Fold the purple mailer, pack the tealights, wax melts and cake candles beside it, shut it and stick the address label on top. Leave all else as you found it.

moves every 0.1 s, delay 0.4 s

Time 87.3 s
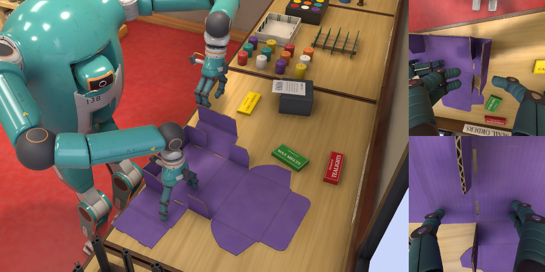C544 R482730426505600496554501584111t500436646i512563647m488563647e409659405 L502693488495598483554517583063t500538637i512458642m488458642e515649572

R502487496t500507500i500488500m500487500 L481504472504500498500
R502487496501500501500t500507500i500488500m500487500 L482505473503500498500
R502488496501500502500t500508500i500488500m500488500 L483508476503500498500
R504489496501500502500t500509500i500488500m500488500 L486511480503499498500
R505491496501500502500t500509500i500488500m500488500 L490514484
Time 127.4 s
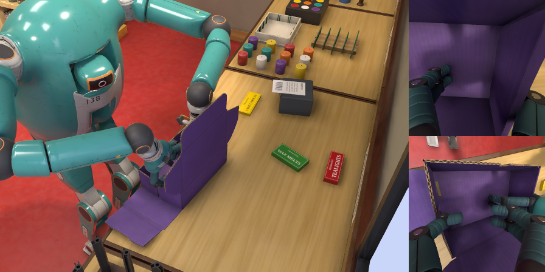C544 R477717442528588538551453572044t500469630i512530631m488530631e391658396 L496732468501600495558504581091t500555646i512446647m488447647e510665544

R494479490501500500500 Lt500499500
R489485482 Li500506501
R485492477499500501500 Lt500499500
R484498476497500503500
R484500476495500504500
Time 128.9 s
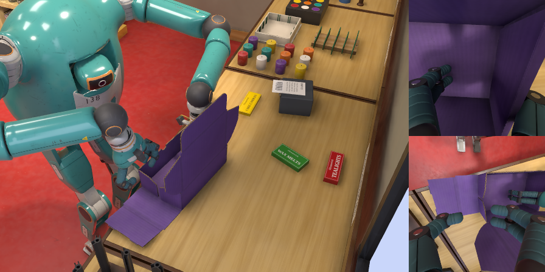C544 R460698422516596522556472578044t500469630i512530631m488530631e378643393 L496732468501600495558504581090t500554646i512446646m488447647e509665544

R492524483
R490529480500500501500
R490529479499500501500
R490528479
R490529480
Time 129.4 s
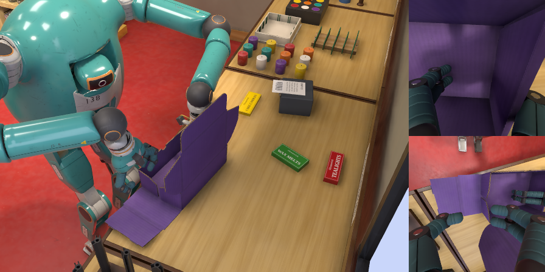C544 R458703418516596522556473579044t500469630i512530631m488530631e375645392 L496732468501600495558504581090t500554646i512446647m488447647e509665544

R490529480499500501500e493507499
R490528481e494506499
R493525484 Li500507502
R494524487
R496521492
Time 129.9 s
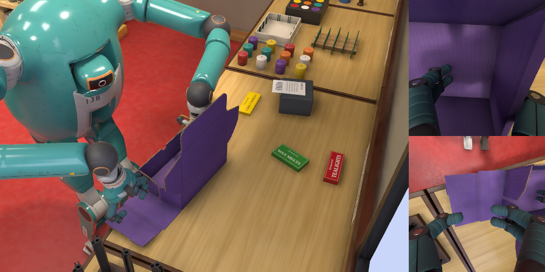C544 R452719407514597520556475579044t500469630i512530631m488530631e370650391 L496732468501600495558504581090t500554646i512447647m488447647e509665544

R499519496
R500518498
R501516500 Lt500501500
R504510504 Li500508501
R507505508
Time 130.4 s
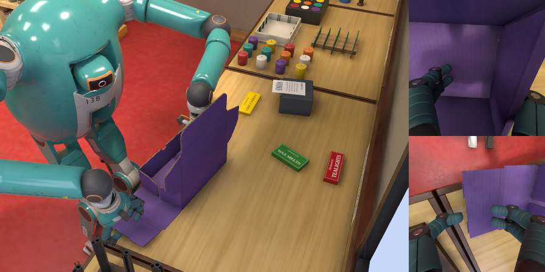C544 R449731401514597520556476579044t500469630i512530631m488530631e369655391 L496732468501600495558504581090t500554646i512447647m488447647e510665544

R508505512
R507504512 Lt500499500
R505503508
R502502504
R501497502503500498500
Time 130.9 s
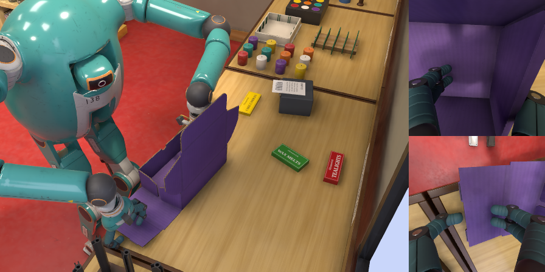C544 R451735403514597518556477579045t500468629i512530631m488530631e371657392 L496733468501600495558504581091t500555645i512447646m488447647e509665544

R502492502506500497500
R502489501507500496500
R502488501506500496500
R502488502506500496500 Li500507502
R503488503507500495500
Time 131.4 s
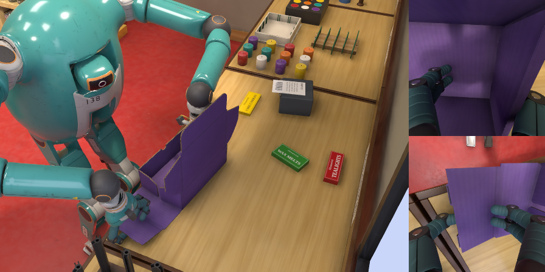C544 R452733406516596522556473578044t500469630i512530631m488530631e371658392 L496733468501600495558504581090t500554645i512447646m488447647e510665544

R503489503508500495500e493496500
R503490504507500496500
R503494502504500497500 Lt500499500i500508502
Rt500500499
hold
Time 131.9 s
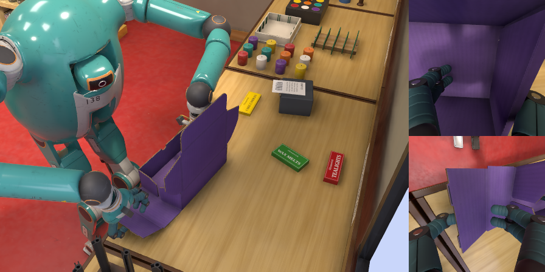C544 R453726407524591534553458574044t500469630i512530631m488530631e367656391 L496732468501600495558503581090t500554645i512447646m488447647e509665544

hold
R496505494495500504500
R491510487489500508500t500501500
R490511484487499509500
R491511485488500508500
R495507491492500505500
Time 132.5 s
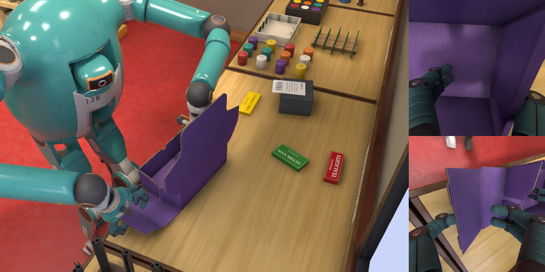C544 R454725407526589536552455573045t500468629i512530631m488530631e366656391 L496732468501600495558504581090t500554645i512447647m488447647e509665544

R499503497
hold
hold
R499504499502500500500
R499508499 Lt500501500
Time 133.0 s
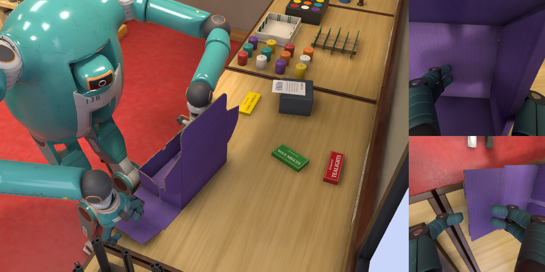C544 R449730401514597519556476579044t500469629i512530631m488530631e369654391 L496732468501600495558504581090t500554645i512447647m488447647e509665544

R500513501
R503514503
R506509507499500501500
R508503511500501500500 Lt500499500
R508498511504500497500
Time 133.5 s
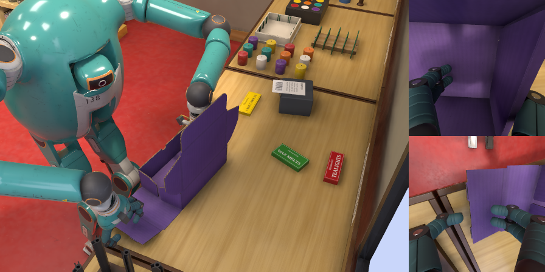C544 R449732401514597521556475579044t500469629i512530631m488530631e369656391 L496732468501600495558504581090t500554645i512447647m488447647e509665544

R506492509509500495500t500500501
R506485508511500493500
R508480509511500492500 Lt500500501
R510477512511500493500
R511475515510500494500e497494499
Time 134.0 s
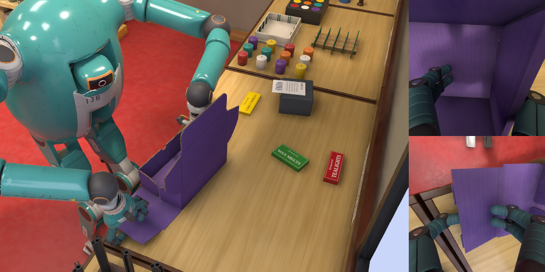C544 R452734405516596524555471578044t500469629i512530631m488530631e370658392 L496732468501600495558504581090t500554645i512447647m488447647e509665544

R512475518507500496500t500501499 Lt500499500
R514475519503500498500
R514477519
R513481518
R513484517499500501500
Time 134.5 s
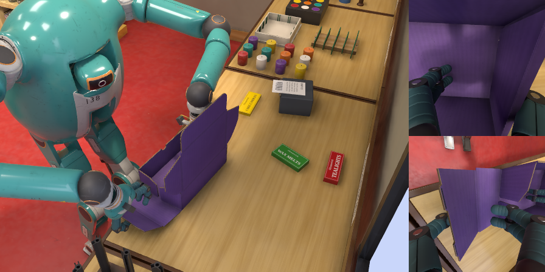C544 R457721412528587541550450571045t500468630i512530631m488530631e367656391 L496732468501600495558504581091t500555646i512447647m488447647e510665544

R514485517
R514488518
R515490520t500502500
R515492520e517496503
R515495521
